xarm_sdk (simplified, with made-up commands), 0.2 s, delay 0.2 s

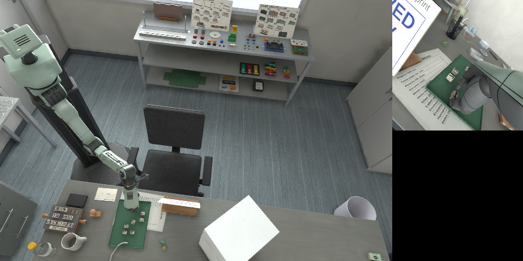R 669 98 30, 0 0 -100, 86 -50 0, 13, tips 20 33 148, 20 79 150, 8 53 89, -13 48 80. Base. Camera 1165 103 1500, -43 35 -84, 57 82 5
arm.set_servo_cartesian([669.2, 97.6, 30.0, 179.9, -0.1, 59.8])
arm.set_gripper_position(98)
arm.move_thumb(19.5, 33.4, 148.5)
arm.move_index(20.3, 79.1, 149.6)
arm.move_middle(7.8, 52.6, 89.4)
arm.move_ring(-13.4, 48.0, 79.8)
base.move(0.0, 0.0, 0.0)

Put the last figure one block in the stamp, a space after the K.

arm.set_servo_cartesian([669.2, 97.7, 30.1, 179.9, -0.1, 59.8])
arm.set_gripper_position(34)
arm.move_thumb(19.6, 40.2, 148.5)
arm.move_index(21.6, 73.2, 149.7)
arm.move_middle(7.8, 52.5, 89.4)
arm.move_ring(-13.4, 48.0, 79.9)
